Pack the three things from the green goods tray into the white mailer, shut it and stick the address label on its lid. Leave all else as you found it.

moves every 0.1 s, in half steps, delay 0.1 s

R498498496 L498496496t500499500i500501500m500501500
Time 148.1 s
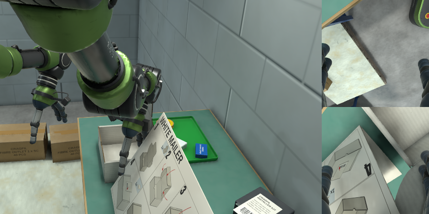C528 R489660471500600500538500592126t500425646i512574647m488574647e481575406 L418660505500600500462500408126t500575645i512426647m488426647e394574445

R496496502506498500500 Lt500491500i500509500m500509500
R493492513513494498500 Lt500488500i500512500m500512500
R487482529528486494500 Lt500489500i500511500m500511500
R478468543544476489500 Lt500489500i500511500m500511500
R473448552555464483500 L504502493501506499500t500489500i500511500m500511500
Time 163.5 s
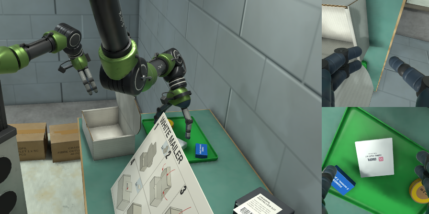C528 R521668528489598487425500566118t500432646i512567646m488567646e481594469 L442656574540591487476524594040t500529645i512472646m488472647e374601494

R502498501
hold
hold
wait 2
R500512497t500505500i500495500m500495500
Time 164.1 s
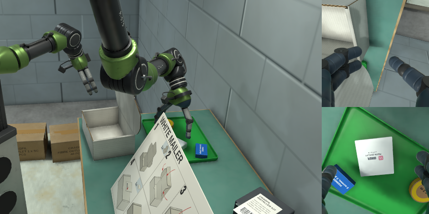C528 R521668529489598487425500566118t500432646i512567646m488567646e481593470 L442656574540591487476524594040t500529645i512472646m488472647e374601494

R498528496
R498554496t500505500i500495500m500495500
R500570497500498500500t500504500i500495500m500495500
R500576497t500505500i500495500m500495500
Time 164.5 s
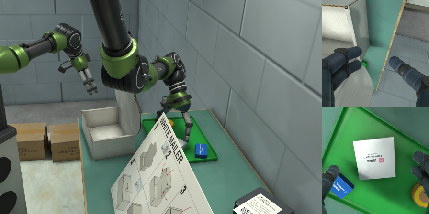C528 R521673528488598487425500566108t500437646i512562647m488562647e482593471 L442656574540591487476524594040t500529645i512472646m488472647e374601494

R500568497i500495500m500495500
R498550496t500504500i500495500m500495500
R497532498t500505500i500495500m500495500
R497516498i500495500m500495500
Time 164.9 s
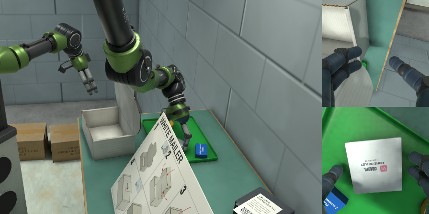C528 R521683528488598486424500565098t500441646i512557646m488557646e484590476 L442656574540591487476524594040t500529645i512472646m488472647e374601494

Rt500505500i500495500m500495500
Rt500505500i500495500m500495500
Rt500505500i500495500m500494500
Rt500505500i500495500m500494500
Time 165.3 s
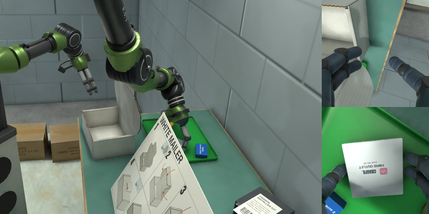C528 R521685528489598487424500565085t500448646i512550646m488551646e484590477 L442656574540591487476524594040t500529645i512472646m488472647e374601494

Rt500505500i500495500m500494500
Rt500505500i500495500m500494500
R500498497t500505500i500495500m500494500
R500490497t500499500i500499500m500494500
R501478498t500506500i500495500
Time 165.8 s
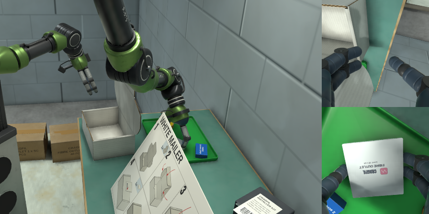C528 R521685528488598487424500565076t500453646i512546646m488546646e484590476 L442656574540591487476524594040t500529645i512472646m488472647e374601494

R500458500t500513499i500490500m500491500
R498442499t500520498i500487499m500488500
R498442496i500487499
R498450496t500519498i500485499m500485499
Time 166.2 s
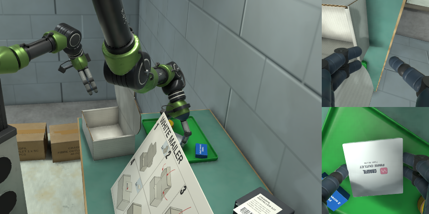C528 R521679528489598487424500565074t500454645i512545646m488545646e483591474 L442656574540591487476524594040t500529645i512472646m488472647e374601494

R498470496
hold
R500494500
hold
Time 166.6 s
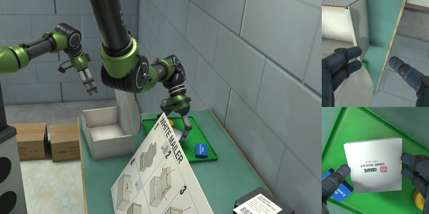C528 R521674528489598487424500565073t500454645i512545646m488545646e482593471 L442656574540591487476524594040t500529645i512472646m488472647e374601494

hold
hold
R497478500501496498500
R492454504501488498500
R486414509504476498500
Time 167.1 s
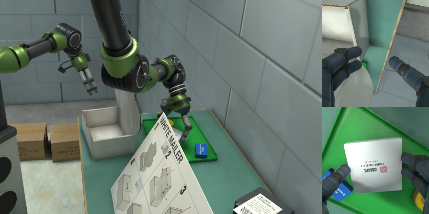C528 R521674528489598487424500565073t500454645i512545646m488545646e482593471 L442656574540591487476524594040t500529645i512472646m488472647e374601494

R477382513506464499500
R471354515507454500500
R463344515507446500500
R458340516508442499500
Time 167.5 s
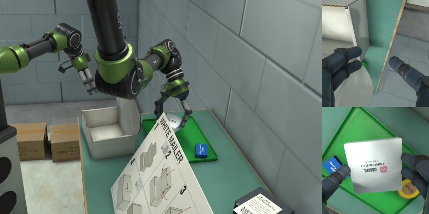C528 R519657531492599488414499552073t500454645i512545646m488545646e478595465 L442656574540591487476524594040t500529645i512472646m488472647e374601494

R451340515511438498500
R439344514514436498500
R429350511514436498500
R410360506514434498500
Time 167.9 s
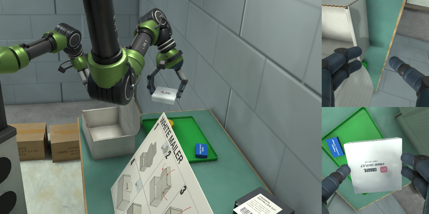C528 R511632533496600492402498521073t500454645i512545646m488545646e474597461 L442656574540591487476524594040t500529645i512472646m488472647e374601494

R395374503515434497500
R375398495514432498500
R362424490510432500500
R353460486503432500500
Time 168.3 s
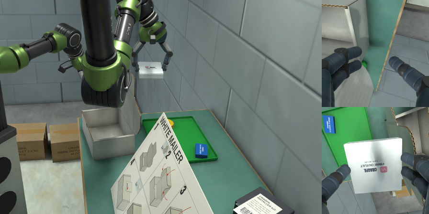C528 R496611534499600499401499485073t500454645i512545646m488545646e470598457 L442656574540591487476524594040t500529645i512472646m488472647e374601494

R349498483497432500500
R360544486491436498500
R376584491488438496500
R404618497488442493500
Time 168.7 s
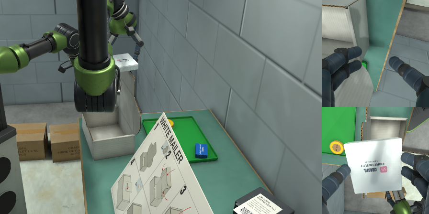C528 R473608532501600499414500449073t500454645i512545646m488545646e465600451 L442656574540591487476524594040t500529645i512472646m488472647e374601494

R430642502489446492500
R461656508492452491500
R482664514494456491500
R499666514496458492500
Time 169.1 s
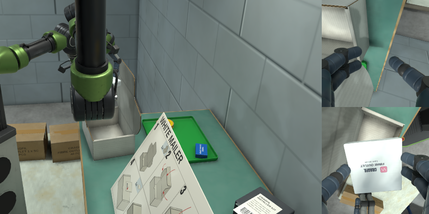C528 R460628532507600493433500426073t500454645i512545646m488545646e465601444 L442656574540591487476524594040t500529645i512472646m488472647e374601494

R508666516498460493500
R513662513496466495500
R513656510496472495500
R509644504
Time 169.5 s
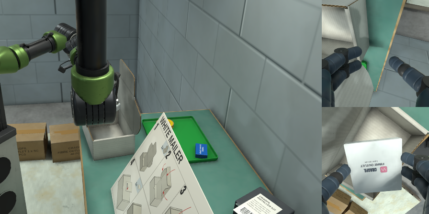C528 R460654535514599493451500413073t500454645i512545646m488545646e466601440 L442656574540591487476524594040t500529645i512472646m488472647e374601494

R504632501
R501614498
R501594496
R500564497
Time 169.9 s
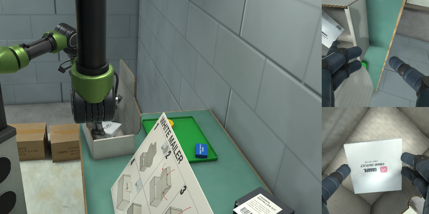C528 R462676536516598492458500409073t500454645i512545646m488545646e465601443 L442656574540591487476524594040t500529645i512472646m488472647e374601494

R500540497
hold
hold
R499510494500500500500
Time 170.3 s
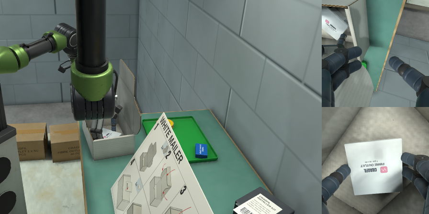C528 R462684536516599493458500409073t500455645i512545646m488545646e465600445 L442656574540591487476524594040t500529645i512472646m488472647e374601494

hold
hold
Rt500509500i500492500m500492500
R499506494t500499500i500499500m500499500
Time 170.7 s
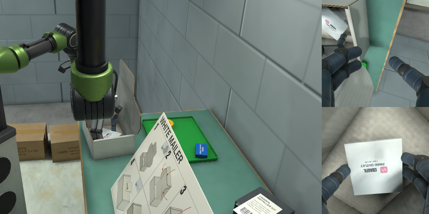C528 R462684536516599493458500409073t500455645i512545646m488545646e465600445 L442656574540591487476524594040t500529645i512472646m488472647e374601494

R501496496t500498500i500501500m500501500
R500478497t500498500i500503500m500503500
R500442497t500497500i500504500m500504500
R497408500t500493500i500508500m500508500
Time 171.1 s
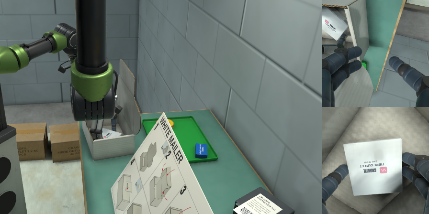C528 R462684536516599493458500409078t500452645i512547646m488547646e465601445 L442656574540591487476524594040t500529645i512472646m488472647e374601494

R491378506504498501500t500485500i500515500m500515500
R484362518510496500500t500486500i500514500m500514500
R475354533519496505500t500490500
R470354550528496509500i500504500
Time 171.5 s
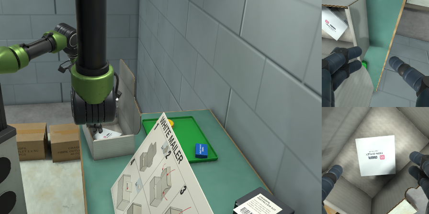C528 R461667537515599495459502409104t500439645i512560647m488560647e466601441 L442656574540591487476524594040t500529645i512472646m488472647e374601494

R471356568535498519500
R478362581538500526500
R492372597537506533500
R506386610535512537500
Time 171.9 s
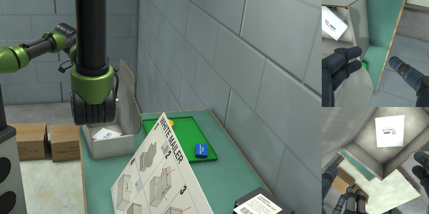C528 R456644547507599512459514410112t500435645i512564647m488563646e466601441 L442656574540591487476524594040t500529645i512472646m488472647e374601494

R527404623530518540500
R546424631521522541500
R571446632512526537500
R591468625503528532500
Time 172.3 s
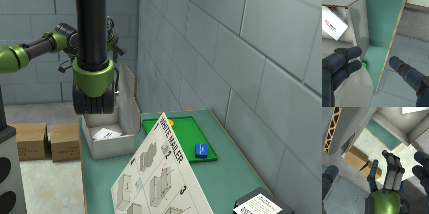C528 R458628567488595529449518416112t500435645i512564647m488563646e465599453 L442656574540591487476524594040t500529645i512472646m488472647e374601494

R614498602496526522500
R627528574490524513500
R632560535486518505500
R628582500485514496500
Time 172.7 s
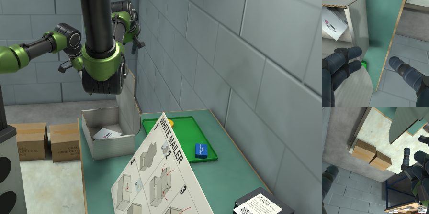C528 R473626585478593530435509425112t500435645i512564647m488563646e469594471 L442656574540591487476524594040t500529645i512472646m488472647e374601494

R619600470484508491500
R609608450486506489500
R601614436486506489500
R596616427486506492500
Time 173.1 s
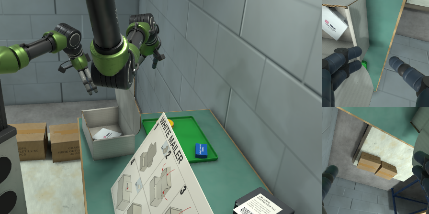C528 R491638585481595524431504428112t500435645i512564647m488563646e474593473 L442656574540591487476524594040t500529645i512472646m488472647e374601494

R591616424488508493500
R585612424489508494500
R571594436489506494500
R553572450491504496500
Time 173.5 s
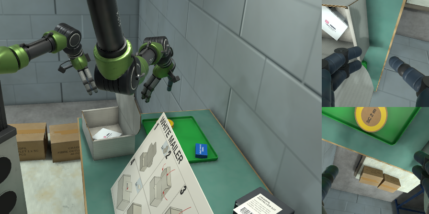C528 R509659573486598517428502431112t500435645i512564647m488563646e478594469 L442656574540591487476524594040t500529645i512472646m488472647e374601494

R531542469
hold
hold
hold
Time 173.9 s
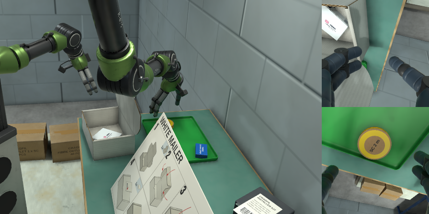C528 R516668567488598513427500432112t500435645i512564647m488563646e480594468 L442656574540591487476524594040t500529645i512472646m488472647e374601494

hold
R498512499t500505500i500496500m500495500
R498528499t500506500i500495500m500494500
R501552498t500506500
